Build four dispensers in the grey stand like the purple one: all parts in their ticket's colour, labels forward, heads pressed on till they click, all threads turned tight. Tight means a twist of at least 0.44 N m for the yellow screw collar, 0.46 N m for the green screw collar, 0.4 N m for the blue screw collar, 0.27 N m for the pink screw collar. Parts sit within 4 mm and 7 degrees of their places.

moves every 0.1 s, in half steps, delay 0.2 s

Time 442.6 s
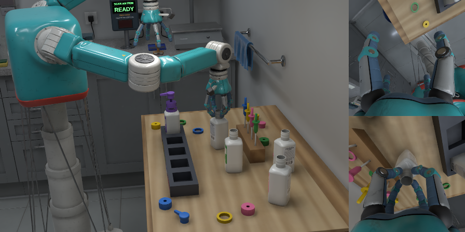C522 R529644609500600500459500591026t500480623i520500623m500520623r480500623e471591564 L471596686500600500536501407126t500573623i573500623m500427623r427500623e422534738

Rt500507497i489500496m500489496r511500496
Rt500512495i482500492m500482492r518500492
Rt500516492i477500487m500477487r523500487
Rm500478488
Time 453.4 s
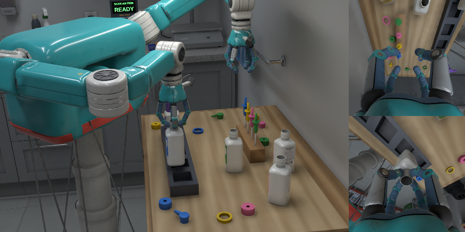C522 R491629555500600500510500401020t500482622i516500622m500516622r483500622e456580491 L547601598500600500441500419048t500531623i530500623m500470623r470500623e529540668

R500498500i478499487m499478487r522499487
Ri478499487m499478487r522499487
Ri478499487m499478487r522499487
Ri478499487m499478487r522499487 L498498501
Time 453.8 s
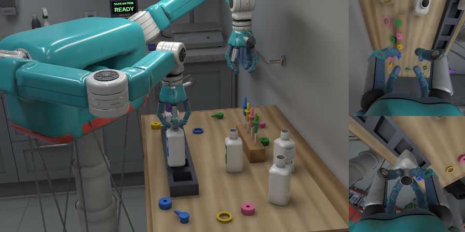C522 R491629555500600500509500400020t500482622i516500622m500516622r483500622e456580491 L547601598500600500441500419048t500531623i530500623m500470623r470500623e529539668

Ri478499487m499478487r522499487
Ri478499487m499478487r522499487 B500500500
R495498508500506500500i478499487m499478487r522499487
R490498514500512500500i478499487m499478487r522499487
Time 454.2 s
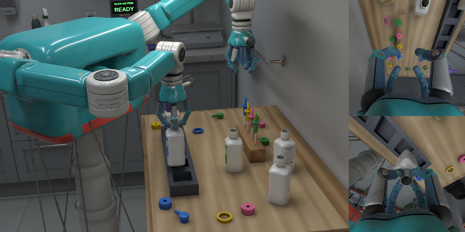C522 R491629555500600500509500400020t500482622i516500622m500516622r483500622e456580491 L547601598500600500441500419048t500531623i530500623m500470623r470500623e529540668

R489498521500520500500i478499487m499478487r522499487
R488498526500528500500i478499487m499478487r522499487
R487498524500524500500i478499487m499478487r522499487
R491498516500514500500i478499487m499478487r522499487 L498496501
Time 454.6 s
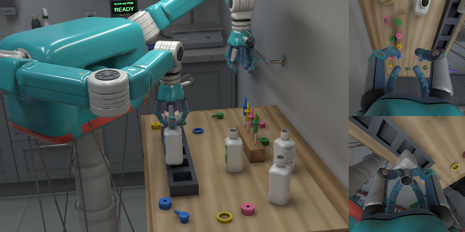C522 R489629559500600500495500400020t500482622i516500622m500516622r483500622e457580493 L547601598500600500441500419048t500531623i530500623m500470623r470500623e529540668

R494498506i478499487m499478487r522499487
Ri478499487m499478487r522499487
Ri478498487m499478487r522499487
Ri478498487m499478487r522498487
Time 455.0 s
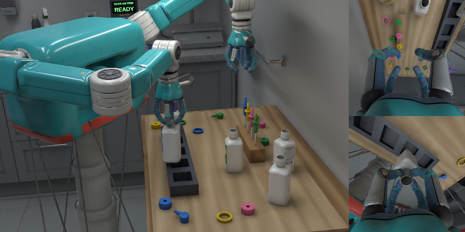C522 R488629560500600500489500401020t500482622i516500622m500516622r483500622e458581494 L547601598500600500441500419048t500531623i530500623m500470623r470500623e529540668

Ri478498487m499478487r522498487 B501500500
Ri478498487m499478487r522498487 B509500500
Ri478498487m499478487r522498487 B520500500
Ri478498487m499478487r522498487 B526500503
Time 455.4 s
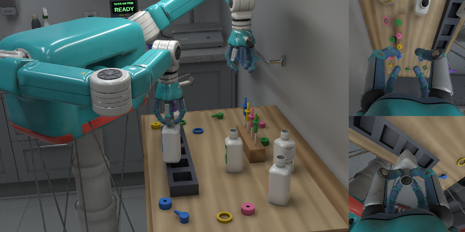C522 R489629559500600500488500401020t500482622i516500622m500516622r483500622e459581493 L549600596501600500441500419048t500531623i530500623m500470623r470500623e531540666

Ri478498487m499478487r522498487 B522501506
Ri478498487m499478487r522498487 B511501509
R489492510i478498487m499478487r522498487 B503501517
Ri478498487m499478487r522498487 B500502528
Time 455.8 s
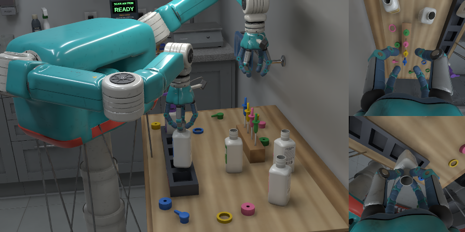C522 R497630554499600500490500401020t500482622i516500622m500516622r483500622e466581488 L556601592500600500442500418048t500531623i530500623m500470623r470500623e537539662

Ri478498487m498478487r522498487 B500502544
R508502497i478498487m498478487r522498487 L508502499 B500503557
Ri478498487m498478487r522498487 B500503563
R495496504i478498487m498478487r522498487 B500505558
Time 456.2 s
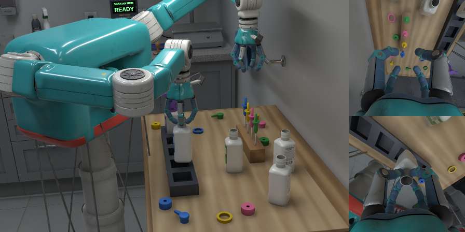C522 R498629562499600500501500400020t500482622i516500622m500516622r483500622e476581493 L553601606500600500452500412048t500531623i530500623m500470623r470500623e526540674

Ri478498487m498478487r522498487 B500508547
Ri478498487m498478487r522498487 B500509534
Ri478498487m498478487r522498487 B501510517
Ri478498487m498478487r522498487
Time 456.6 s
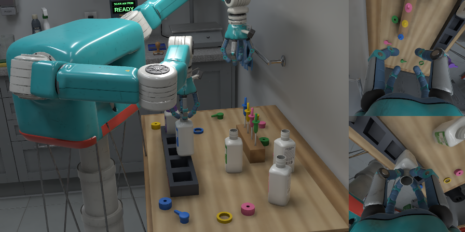C522 R499629572500600500516500401020t500482622i516500622m500516622r483500622e487581500 L547601624500600500465500406048t500531623i530500623m500470623r470500623e511540686

R497496497i478498487m498478487r522498487 L497498497
Ri478498487m498478487r522498487 L497498499
Ri478498487m498478487r522498487
Ri478498487m498478487r522498487
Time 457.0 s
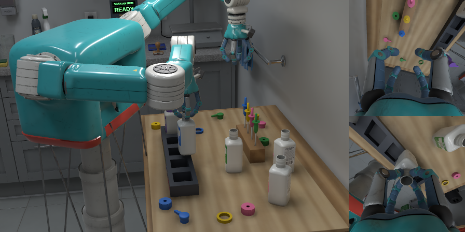C522 R500629572500600500516500401020t500482622i516500622m500516622r483500622e489580500 L547601624500600500466500406048t500531623i530500623m500470623r470500623e510540686

Ri478498487m498479487r522498487
Ri478498487m498479487r522498487
Ri478498487m498478487r522498487
Ri478498487m498479488r522498487
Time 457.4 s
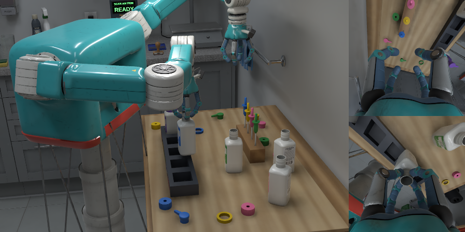C522 R500629572500600500516500401020t500482622i516500622m500516622r483500622e488580500 L547601623500600500465500406048t500531623i530500623m500470623r470500623e511540686

Ri478498487m498479488r522498487 L499498498 B500500500
R495502498i478498487m498479488r522498487 L505500490
R494506496500502500500i478498487m498479488r522498487 L517504477
R492504496i478498487m498479488r522498487 L529510456
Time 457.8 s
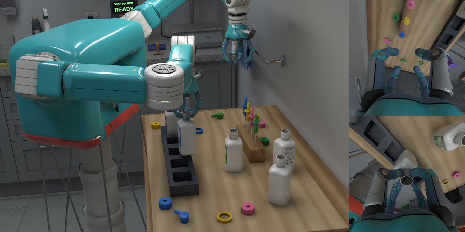C522 R500630571500600500516500401020t500482622i516500622m500516622r483500622e489581499 L549602621500600500465500406048t500531623i530500623m500470623r470500623e513539685

Ri478498487m498479488r522498487 L541514436
Ri478498487m498479488r522498487 L554524421
Ri478498487m498479488r522498487 L560530414
Ri478498487m498479488r522498487 L558532415e549516406
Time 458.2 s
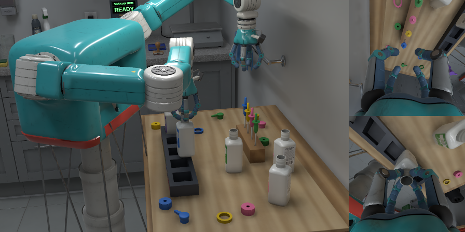C522 R499630571500600500515500401020t500482622i516500622m500516622r483500622e488581499 L557605609500600500465500406048t500531623i530500623m500470623r470500623e522540672

Ri478498487m498479488r522498487 L555534416e542520404
Ri478498487m498479488r522498487 L553540419
Ri478498487m498479488r522498487 L556548420
Ri478498487m498479488r522498487 L554556425
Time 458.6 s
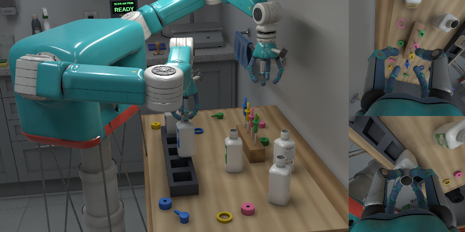C522 R499630571500600500515500401020t500482622i516500622m500516622r483500622e488581499 L569614591500600500465500406048t500531623i530500623m500470623r470500623e531545651

Ri478498487m498479488r522498487 L548562432
Ri478498487m498479488r522498487 L534562447
Ri478498487m498479488r522498487 L522560467
Ri478498487m498479488r522498487 L511546483
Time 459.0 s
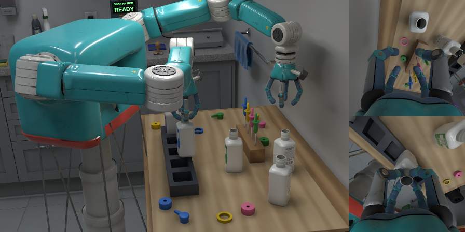C522 R499630571500600500515500401020t500482622i516500622m500516622r483500622e488581499 L580629576500600500465500406048t500531623i530500623m500470623r470500623e536557632

Ri478498487m498479488r522498487 L504530494
Ri478498487m498479488r522498487 L500512500
Ri478498487m498479488r522498487
Ri478498487m498479488r522498487
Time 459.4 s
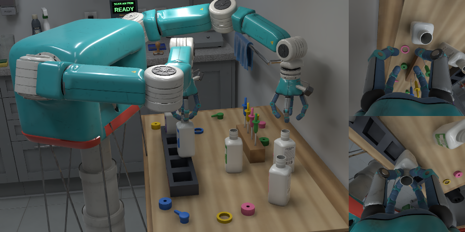C522 R499630571500600500515500401020t500482622i516500622m500516622r483500622e488581499 L581635574500600500465500406048t500531623i530500623m500470623r470500623e536563628

Ri478498487m498479488r522498487
Ri478498487m498479488r522498487
Ri478498487m498479488r522498487
R496500499500502500500i478498487m498479488r522498487
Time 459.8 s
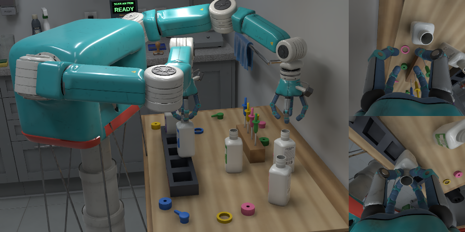C522 R499630571500600500515500401020t500482622i516500622m500516622r483500622e488581499 L581635574500600500465500406048t500531623i530500623m500470623r470500623e536563628

R490506495499504498500i478498487m498479488r522498487
R487512492499506498500i478498487m498479488r522498487
R484516491500506500500i478497487m498479488r522497487 L497496499
R487516494i478497487m498479488r522497487
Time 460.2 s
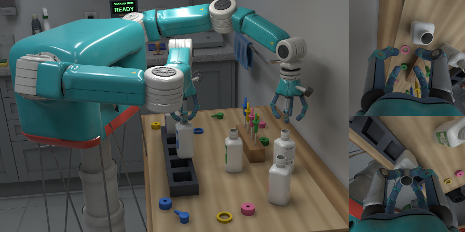C522 R497633570500600500512500401020t500482622i516500622m500516622r483500622e488582498 L581635574500600500465500406048t500531623i530500623m500470623r470500623e536563628

R494512496500502500500i478497487m498479488r522497487
R497510499i478497487m498479488r522497487
Ri478497487m498479488r522497488
Ri478497487m498479488r522497488
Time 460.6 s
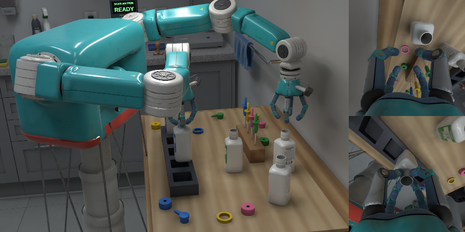C522 R496634569500600500510500401020t500482622i516500622m500516622r483500622e487584497 L581635574501600500465500406048t500531623i530500623m500470623r470500623e536563628

Ri478497487m498479488r522497488
Ri478497487m498479488r522497488
R498506501i478497487m498479488r522497488
R501500504498498501500i478497487m498479488r522497488
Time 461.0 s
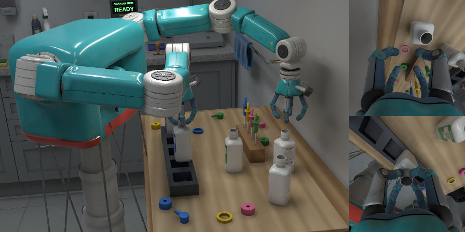C522 R496634569500600500510500401020t500483622i516500622m500516622r483500622e488584497 L581635574501600500465500406048t500531623i530500623m500470623r470500623e536563628

R506494506498496501500i478497487m498479488r522497487
R510484509500494500500i478497487m498479488r523497487
R510478509i478497487m498479488r523497487
R505480507500496500500i478497487m498479488r523497487
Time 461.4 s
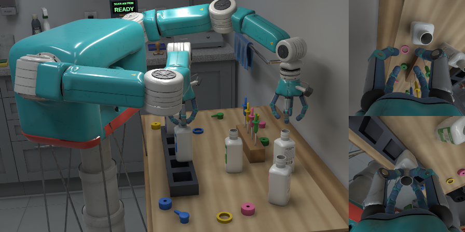C522 R498633570500600500513500401020t500482622i516500622m500516622r483500622e488582498 L581635574500600500465500406048t500531623i530500623m500470623r470500623e536563628

R501488504i478497487m498479488r523497487
R501494502i478497487m498479488r523497487
Ri478497487m498479488r523497487
Ri478497487m498479488r523497487
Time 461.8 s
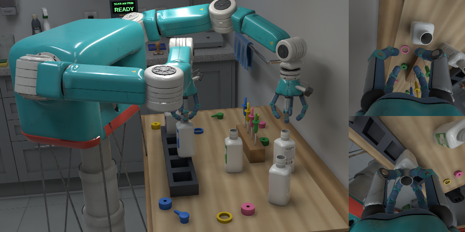C522 R499631571500600500514500401020t500482622i516500622m500516622r483500622e488581499 L581635574500600500465500406048t500531623i530500623m500470623r470500623e536563628

Ri478497487m497479488r523497487
R493498498i478497487m497479488r523497487
R481504494502502499500i478497487m497479488r523497487
R471512491502506499500i478497487m497479488r523497487
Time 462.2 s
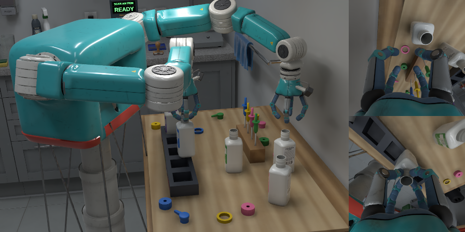C522 R498631571500600500514500401020t500482622i516500622m500516622r483500622e488581499 L581635574500600500465500406048t500531623i530500623m500470623r470500623e536563628

R468518488i478497487m497479488r523497487
R473518491500504500500i478497487m497479488r523497487
R486512497i478497487m497479488r523497487
R496510499i478497487m497479488r523497487
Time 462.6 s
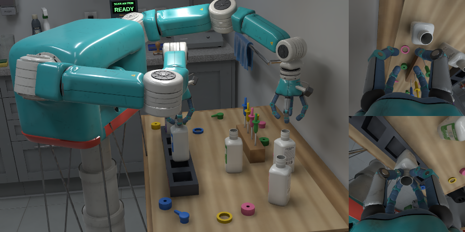C522 R493634569500600501511501401020t500482622i516500622m500516622r483500622e487584496 L581635574500600500465500406048t500531623i530500623m500470623r470500623e536563628

Ri478497487m497479488r523497487
Ri478497487m497479488r522497487
Ri478497487m497480489r522497487
Ri478497487m497480489r522497487
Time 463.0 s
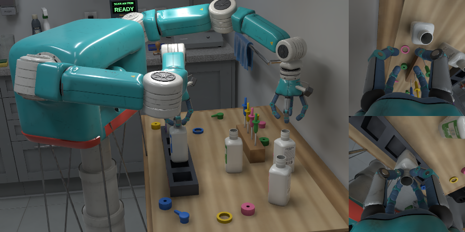C522 R493634569501600501511501401020t500482622i517500622m500516622r484500622e487584496 L581635574500600500465500406048t500531623i530500623m500470623r470500623e536563628

R498506501i477497487m497480489r522497488
R505500502499498503500i477497487m498480489r522497488
R513494508i477497487m498480489r522497488
R523484511500496500500i478497487m498479489r522497487
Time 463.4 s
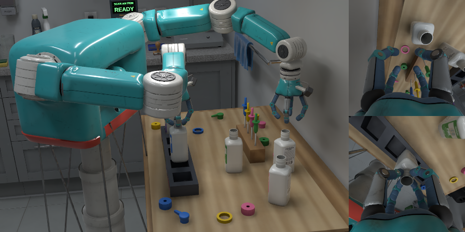C522 R494634569499600501512501401020t500482622i517500622m500516622r483500622e487584496 L581635574500600500465500406048t500531623i530500623m500470623r470500623e536563628

R523480511499494498500i478497487m498479489r523497487
R518482508i478497487m498479488r523497487
R510488505i478497487m498479488r523497487
R503492503i478497487m498479488r523497487
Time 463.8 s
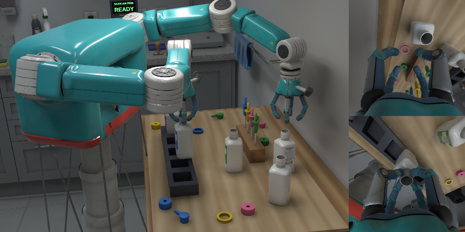C522 R498631571500600500514500401020t500482622i517500622m500516622r483500622e488581499 L581635574500600500465500406048t500531623i530500623m500470623r470500623e536563628

Ri478497487m498479488r523497487
R498496501i478497487m498479488r523497487
Ri478497487m498479488r523497487
R493500498i478497487m498479488r523497487
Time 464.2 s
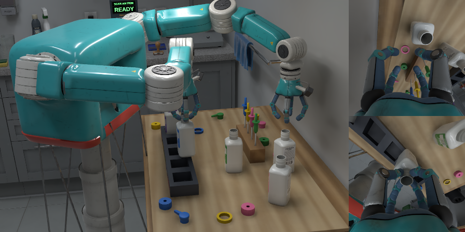C522 R499630571500600500514500401020t500482622i517500622m500516622r483500622e488581499 L581635574500600500465500406048t500531623i530500623m500470623r470500623e536563628

R481506494500502500500i478497487m498479488r523497487
R472512489500504500500i478497487m498479488r523497486
R468516488500504500500i478497487m498479488r523497486
R473516491498504501500i478497487m498479488r523497486
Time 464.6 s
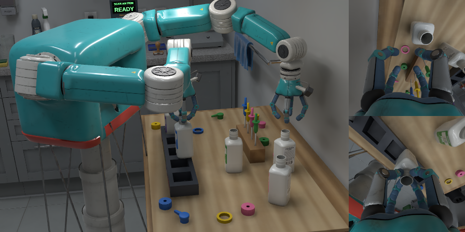C522 R496632570500600500513500401020t500482622i517500622m500516622r483500622e488582497 L581635574500600500465500406048t500531623i530500623m500470623r470500623e536563628

R483512495i478497487m498479488r523497486
R492510496i478497487m498479488r522497487
R495510498i478497487m498479488r522497487
Ri478497487m498479488r522497487
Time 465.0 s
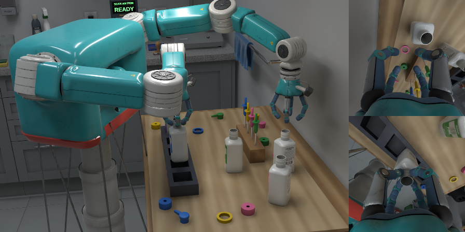C522 R492634568500600500511500401020t500483622i517500622m500516622r484500622e487583496 L581635574500600500465500406048t500531623i530500623m500470623r470500623e536563628

Ri478497487m498479488r522497487
Ri478497487m498479488r522497487
R498506501i478497487m498479488r522497487
R506500504i478497487m498479488r522497487
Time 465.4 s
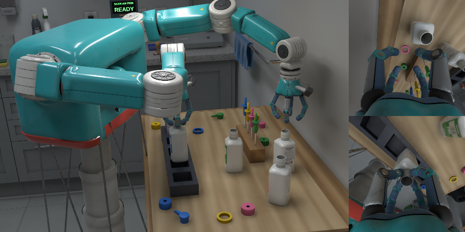C522 R492634568500600500511500401020t500483622i517500622m500516622r484500622e487583496 L581635574500600500465500406048t500531623i530500623m500470623r470500623e536563628

R515494507500496500500i478497487m498479488r522497487
R525484510500494500500i478497487m498479488r522497487
R526478512i478497487m498479488r522497487
R519482510500498500500i478497487m498479488r522497487
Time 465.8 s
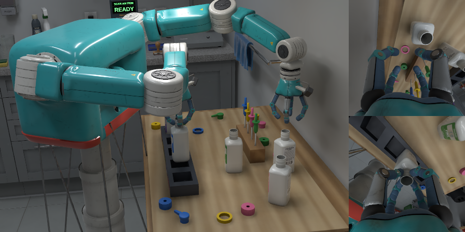C522 R496633569500600500513500401020t500482622i517500622m500516622r484500622e488582497 L581635574500600500465500406048t500531623i530500623m500470623r470500623e536563628

R511488507500498500500i478497487m498479488r522497487
Ri478497487m498479488r522497487
Ri478497487m498479488r522497487
Ri478497487m498479488r522497487
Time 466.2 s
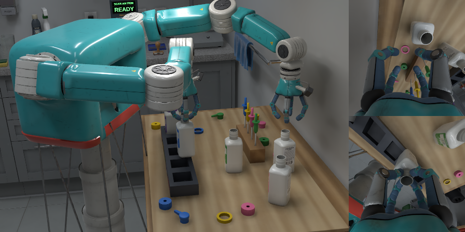C522 R499630571500600500514500401020t500482622i517500622m500516622r484500622e488580499 L581635574500600500465500406048t500531623i530500623m500470623r470500623e536563628

Ri478497487m498479488r522497487
R493500498i478497487m498479488r522497487
R481506494500502500500i478497487m498479488r522497487
R471512491500504500500i478497487m498479488r522497487
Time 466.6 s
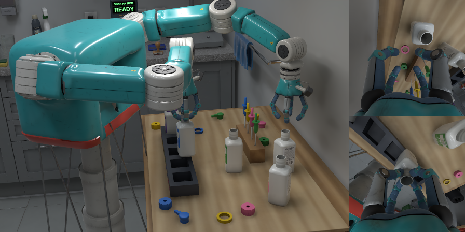C522 R498631571500600500514500401020t500482622i517500622m500516622r484500622e488581499 L581635574500600500465500406048t500531623i530500623m500470623r470500623e536563628

R467516491500506500500i478497487m498479488r522497487
R472518493500506500500i478497487m498479488r522497487
R484514497i478497487m498479488r522497487
R493510498i478497487m498479488r522497487
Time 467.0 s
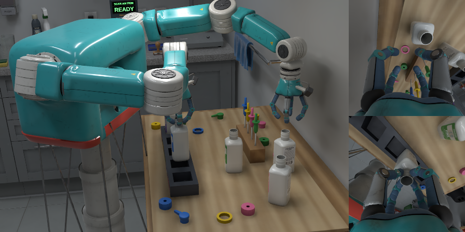C522 R493634569500600500511500401020t500482622i517500622m500516622r484500622e488583496 L581635574500600500465500406048t500531623i530500623m500470623r470500623e536563628

Ri478497487m498479488r522497487
Ri478497487m498479488r522497487
Ri477496487m498480488r522496487
Ri477496487m498480488r521496487
R500506500498498501500i477496487m498480488r521496487
R508500504i477496488m498480489r521496488
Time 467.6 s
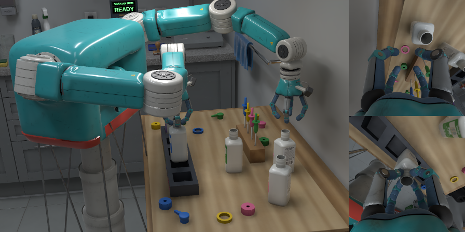C522 R492634569500600501510501401020t500482622i517500622m500516621r484500621e487583496 L581635574500600500465500406048t500531623i530500623m500470623r470500623e536563628

R515494507498496501500i477496488m498480489r521496488
R524484508500496500500i477496487m498479489r522496488
R525480510500496500500i477496486m498479488r522496487
R518482508500496500500i477496486m498479488r522496487
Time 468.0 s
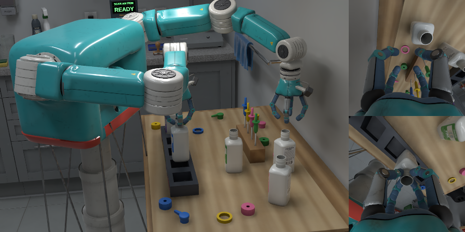C522 R496633570500600500513500401020t500482622i517500622m500516622r484500622e488582498 L581635574500600500465500406048t500531623i530500623m500470623r470500623e536563628

R510486505i477496487m498479488r522496487
R505492502i478496487m499479488r522496487
Ri478496487m499479488r522496487
Ri478496487m499479488r522496487
